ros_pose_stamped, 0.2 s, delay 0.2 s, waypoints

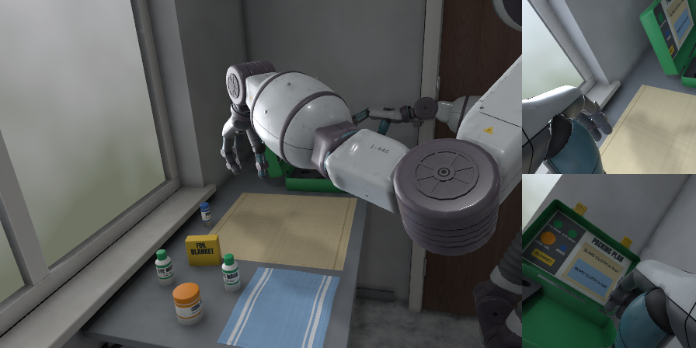R 474 -494 115, 62 -5 -79, 78 -7 62, 55, tips 21 20 153, 30 96 155, 6 96 154. L 691 153 226, -11 -6 -99, -83 55 5, 71, tips 21 -12 153, 30 -104 155, 6 -104 154. Base. Camera 355 994 560, 32 -87 -36, -95 -31 -9
right_pose: {position: {x: 0.4744, y: -0.4943, z: 0.1146}, orientation: {x: 0.695, y: 0.639, z: 0.222, w: 0.241}}
right_gripper: {position: 0.0552}
right_thumb: {thumb_x: 0.0212, thumb_y: 0.0202, thumb_z: 0.1535}
right_index: {index_x: 0.0297, index_y: 0.0956, index_z: 0.1547}
right_middle: {middle_x: 0.0057, middle_y: 0.0960, middle_z: 0.1544}
left_pose: {position: {x: 0.6906, y: 0.1528, z: 0.2261}, orientation: {x: 0.474, y: -0.878, z: 0.003, w: 0.062}}
left_gripper: {position: 0.0712}
left_thumb: {thumb_x: 0.0213, thumb_y: -0.0120, thumb_z: 0.1532}
left_index: {index_x: 0.0298, index_y: -0.1036, index_z: 0.1549}
left_middle: {middle_x: 0.0059, middle_y: -0.1035, middle_z: 0.1544}
base: {forward: 0.0000, left: 0.0000, turn_left: 0.000}

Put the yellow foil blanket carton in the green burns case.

right_pose: {position: {x: 0.4748, y: -0.4941, z: 0.1149}, orientation: {x: 0.696, y: 0.640, z: 0.220, w: 0.240}}
right_gripper: {position: 0.0557}
right_thumb: {thumb_x: 0.0213, thumb_y: 0.0201, thumb_z: 0.1535}
right_index: {index_x: 0.0297, index_y: 0.0953, index_z: 0.1547}
right_middle: {middle_x: 0.0058, middle_y: 0.0957, middle_z: 0.1544}
left_pose: {position: {x: 0.7400, y: 0.1953, z: 0.1869}, orientation: {x: 0.341, y: -0.935, z: 0.010, w: 0.093}}
left_gripper: {position: 0.0570}
left_thumb: {thumb_x: 0.0212, thumb_y: -0.0177, thumb_z: 0.1532}
left_index: {index_x: 0.0298, index_y: -0.0954, index_z: 0.1549}
left_middle: {middle_x: 0.0059, middle_y: -0.0961, middle_z: 0.1545}
base: {forward: -0.0001, left: 0.0001, turn_left: 0.000}
